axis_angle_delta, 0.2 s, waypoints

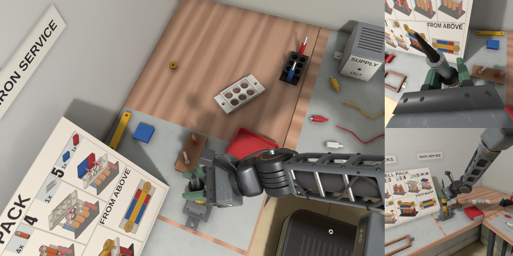R 585 7 174, 83 31 -47, 34 -94 0, 33. Camera 480 141 828, 21 -36 -91, -94 -34 -8

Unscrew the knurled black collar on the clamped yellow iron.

position: 0.0 0.4 0.1; rotation: 0.00 0.00 1.00 16.9; gripper: 2.5
